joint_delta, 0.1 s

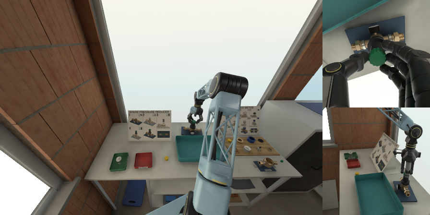R joints 44 41 14 87 -11 53 -70, 674 -433 157, 1 0 -100, 73 68 0, 35, tips 0 -27 176, 30 20 177, 0 31 179, -30 20 177. Torso joints 546. Camera 24 171 858, 78 -30 -55, -36 -93 0

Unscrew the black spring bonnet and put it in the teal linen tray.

R536508557499454507298485t500508498i500501500m500489498r500501500
